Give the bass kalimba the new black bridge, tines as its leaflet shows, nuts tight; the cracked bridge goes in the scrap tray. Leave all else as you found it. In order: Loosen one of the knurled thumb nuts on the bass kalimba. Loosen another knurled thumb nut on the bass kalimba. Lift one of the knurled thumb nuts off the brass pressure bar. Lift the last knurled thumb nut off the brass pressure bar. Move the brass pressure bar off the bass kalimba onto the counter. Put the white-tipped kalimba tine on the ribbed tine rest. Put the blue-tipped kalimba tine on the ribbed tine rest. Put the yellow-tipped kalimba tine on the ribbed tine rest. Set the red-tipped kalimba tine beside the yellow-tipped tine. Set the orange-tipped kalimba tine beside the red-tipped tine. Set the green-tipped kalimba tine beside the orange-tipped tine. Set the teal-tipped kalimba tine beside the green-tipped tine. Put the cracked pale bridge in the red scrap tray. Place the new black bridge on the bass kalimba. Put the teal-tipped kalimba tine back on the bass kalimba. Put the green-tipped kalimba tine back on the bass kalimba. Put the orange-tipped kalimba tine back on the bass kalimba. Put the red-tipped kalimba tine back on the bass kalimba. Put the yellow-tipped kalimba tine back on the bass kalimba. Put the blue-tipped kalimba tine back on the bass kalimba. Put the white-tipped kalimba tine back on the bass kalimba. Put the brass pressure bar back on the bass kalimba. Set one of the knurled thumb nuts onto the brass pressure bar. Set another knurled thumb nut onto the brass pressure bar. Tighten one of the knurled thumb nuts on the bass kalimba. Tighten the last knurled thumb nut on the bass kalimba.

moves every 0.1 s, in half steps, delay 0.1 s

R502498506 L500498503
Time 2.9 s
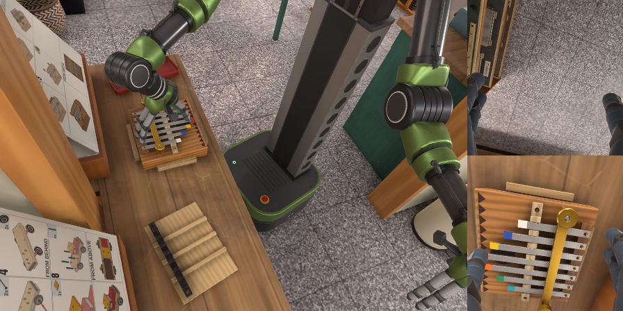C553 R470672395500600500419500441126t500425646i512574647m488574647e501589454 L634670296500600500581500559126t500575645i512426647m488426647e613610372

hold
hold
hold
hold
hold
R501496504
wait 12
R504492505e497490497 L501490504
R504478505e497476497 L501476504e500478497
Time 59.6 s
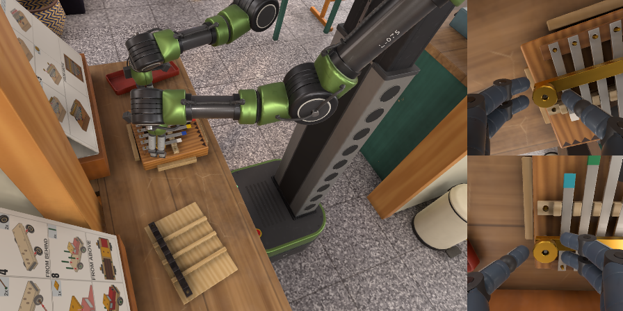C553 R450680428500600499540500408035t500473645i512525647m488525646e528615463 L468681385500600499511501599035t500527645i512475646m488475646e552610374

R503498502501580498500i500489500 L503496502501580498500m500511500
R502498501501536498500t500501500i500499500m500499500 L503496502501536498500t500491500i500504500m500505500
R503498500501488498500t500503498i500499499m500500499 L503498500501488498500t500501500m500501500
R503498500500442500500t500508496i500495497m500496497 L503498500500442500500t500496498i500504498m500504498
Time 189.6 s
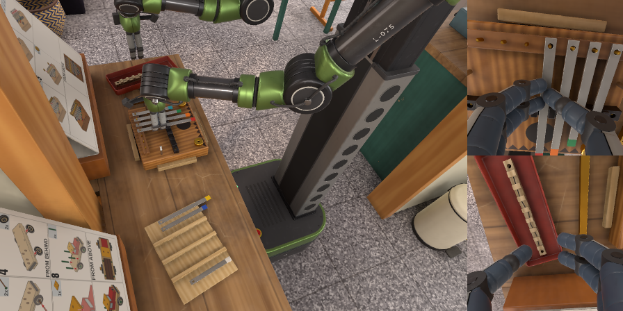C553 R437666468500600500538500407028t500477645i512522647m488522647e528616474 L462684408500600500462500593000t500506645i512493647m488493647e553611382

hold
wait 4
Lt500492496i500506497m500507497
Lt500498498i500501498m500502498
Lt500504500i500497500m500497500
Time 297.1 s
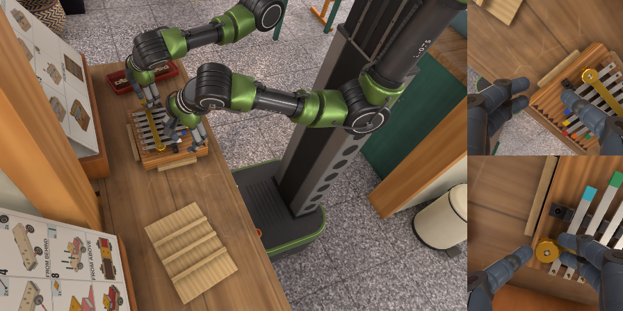C553 R450681429500600500572500431030t500477645i512523646m488524646e533617467 L486664378500600500411500545034t500526646i512475647m488475647e587620377

hold
Ri500501500
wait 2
R502490501
R502476501
R504460511
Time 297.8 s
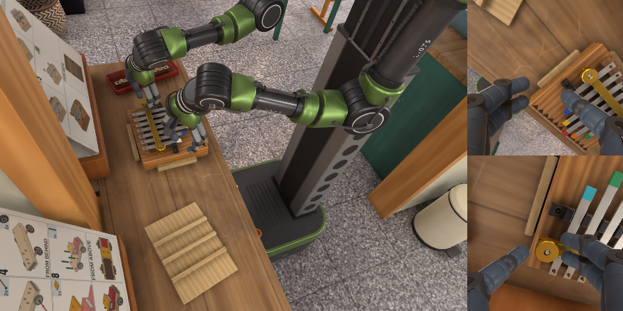C553 R450680429500600500572500431035t500473645i512525646m488525646e533617467 L485664378500600500411500545034t500526646i512475647m488475647e587620377

R509448524
R517442547
R526440569
R529444581
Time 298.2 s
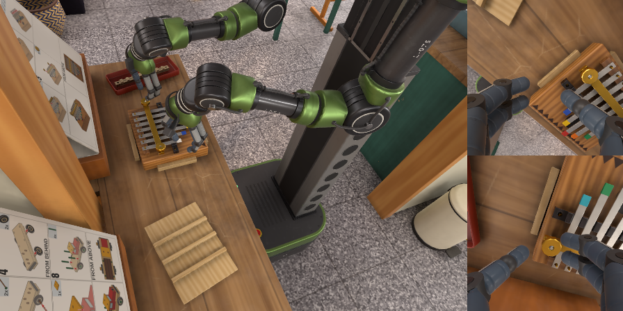C553 R451673433500600499572500431035t500473645i512525646m488525646e535618469 L485664378500600500411500545034t500526646i512475647m488475647e587620377

R531448583
R525456571502500501500
R520466554
R514478535
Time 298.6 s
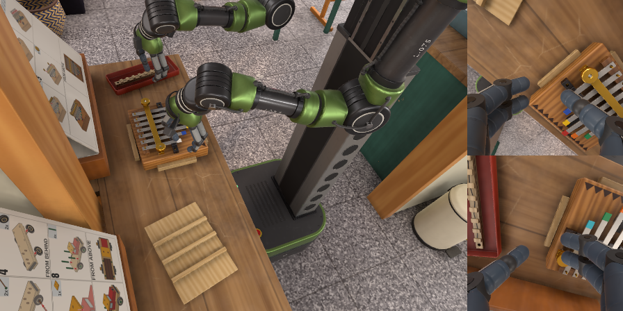C553 R455665445500600499572500431035t500473645i512525646m488525646e543619475 L486664378500600500411500545034t500526646i512475647m488475647e587620377

R509488519
hold
hold
hold
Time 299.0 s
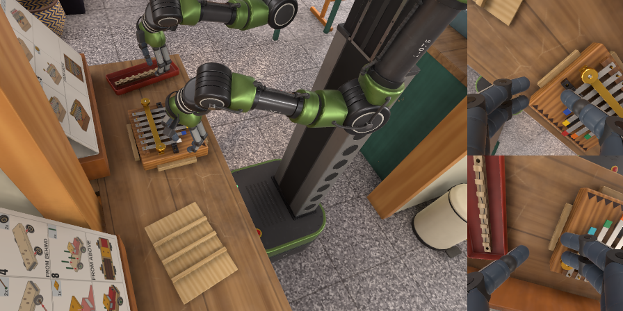C553 R456663449500600500572500431035t500473645i512525646m488525646e545620476 L485664378500600500411500545034t500526646i512475647m488475647e587620377

hold
hold
hold
hold
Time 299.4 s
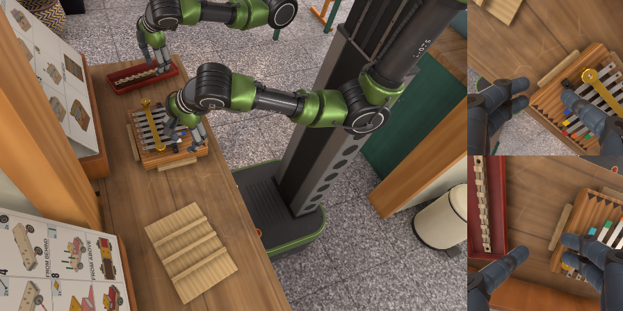C553 R457663449500600500572500431035t500473645i512525646m488525646e545620476 L485664378500600500411500545034t500526646i512475647m488475647e587620377

hold
hold
hold
hold
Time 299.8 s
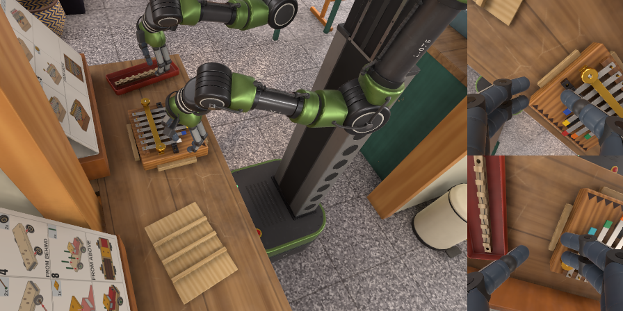C553 R456663449500600500572500431035t500473645i512525646m488525646e545620476 L485664378500600500411500545034t500526646i512475647m488475647e587620377

done
